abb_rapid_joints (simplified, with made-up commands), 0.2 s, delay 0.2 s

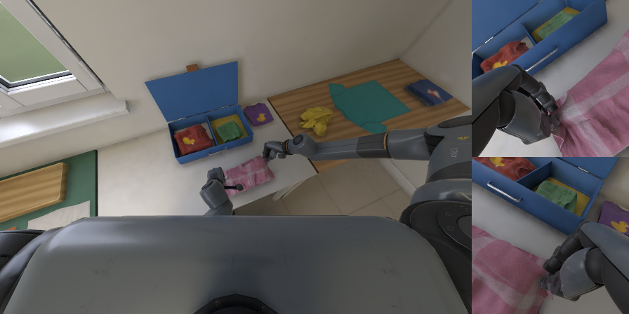R joints 57 62 -111 91 -34 2 139, 458 -149 86, -26 23 -94, 87 47 -13, 0, tips 16 40 124, 24 49 125, 6 47 125, -13 48 121. L joints -23 16 -49 109 -37 -62 74, 344 62 78, -1 -13 -99, -96 -29 4, 0, tips 18 -44 121, 25 -58 123, 6 -52 126, -13 -50 121. Torso joints 826. Base. Head 0 63. Camera 114 0 780, 45 0 -89, 0 -100 0
T_ROB_R: MoveAbsJ [57.2,62.1,-111.0,90.9,-34.4,2.2,138.6], v10, fine, tool0;
T_ROB_R: g_MoveTo 0.0;
T_ROB_R: Set_thumb [16.1,39.7,123.6];
T_ROB_R: Set_index [23.7,49.4,124.6];
T_ROB_R: Set_middle [5.6,47.0,124.5];
T_ROB_R: Set_ring [-12.6,47.8,120.8];
T_ROB_L: MoveAbsJ [-23.2,15.9,-49.3,108.8,-37.1,-61.9,74.3], v10, fine, tool0;
T_ROB_L: g_MoveTo 0.0;
T_ROB_L: Set_thumb [18.2,-44.4,121.4];
T_ROB_L: Set_index [24.5,-58.2,123.2];
T_ROB_L: Set_middle [5.6,-52.0,125.9];
T_ROB_L: Set_ring [-12.8,-49.8,121.2];
Set_torso [825.6];
Set_base [0.0,0.0,0.0];
Set_head [-0.1,63.0];

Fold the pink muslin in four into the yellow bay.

T_ROB_R: MoveAbsJ [58.7,54.7,-113.5,82.0,-31.8,5.7,138.8], v200, fine, tool0;
T_ROB_R: Set_thumb [21.5,70.6,108.4];
T_ROB_R: Set_index [21.7,29.9,114.8];
T_ROB_R: Set_middle [5.6,38.7,119.8];
T_ROB_R: Set_ring [-13.2,48.6,120.8];
T_ROB_L: MoveAbsJ [-21.2,14.6,-47.8,103.4,-36.7,-60.2,75.5], v150, fine, tool0;
T_ROB_L: Set_thumb [20.6,-67.5,109.4];
T_ROB_L: Set_index [23.5,-46.1,118.9];
T_ROB_L: Set_middle [5.6,-39.4,119.0];
T_ROB_L: Set_ring [-12.9,-49.7,121.3];
